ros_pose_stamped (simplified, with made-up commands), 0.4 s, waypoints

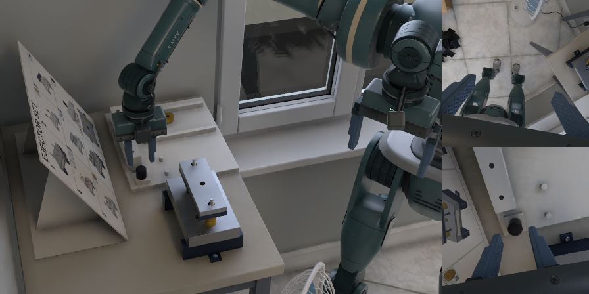R 342 -580 79, 1 0 -100, -75 66 0, 38. L 385 -35 389, 0 0 -100, 0 -100 0, 110. Base. Camera 1318 185 1171, -66 -38 -65, -53 85 4
right_pose: {position: {x: 0.3420, y: -0.5796, z: 0.0793}, orientation: {x: -0.414, y: 0.910, z: 0.001, w: 0.004}}
right_gripper: {position: 0.0379}
left_pose: {position: {x: 0.3853, y: -0.0347, z: 0.3889}, orientation: {x: 1.000, y: 0.000, z: 0.000, w: 0.000}}
left_gripper: {position: 0.1100}
base: {forward: 0.0000, left: 0.0000, turn_left: 0.000}

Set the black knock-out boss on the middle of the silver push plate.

right_pose: {position: {x: 0.3442, y: -0.5794, z: 0.0458}, orientation: {x: -0.414, y: 0.910, z: 0.001, w: 0.005}}
left_pose: {position: {x: 0.3856, y: -0.0346, z: 0.3890}, orientation: {x: 1.000, y: 0.000, z: 0.000, w: 0.000}}
